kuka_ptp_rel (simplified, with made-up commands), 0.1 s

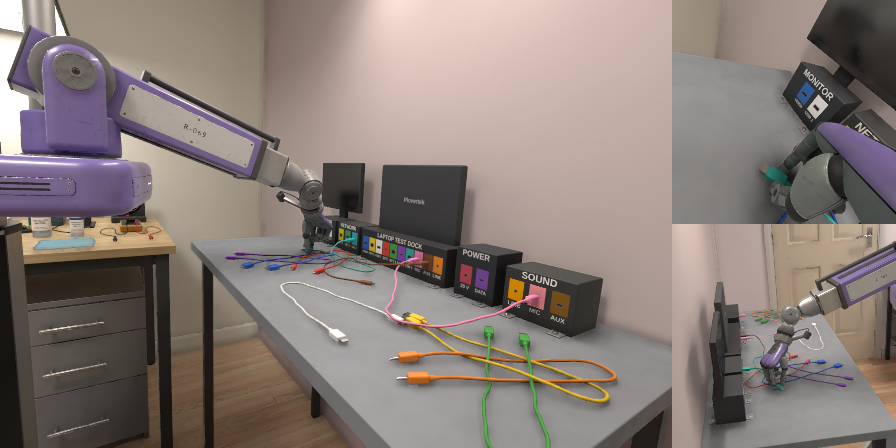R joints -20 71 51 32 -46 -41, 565 279 14, -13 9 -99, 69 72 -2, 0, tips 16 41 121, 16 67 123, 6 35 83, -9 30 73, -17 31 64. Torso joints 682. Base. Camera 262 -756 248, 35 93 -14, 94 -34 5

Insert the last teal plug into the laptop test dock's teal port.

SET_middle({middle_x 1.0, middle_y -0.4, middle_z -1.1})
SET_ring({ring_x 0.1, ring_y -0.5, ring_z -1.7})
SET_little({little_x 0.3, little_y -0.1, little_z -1.2})
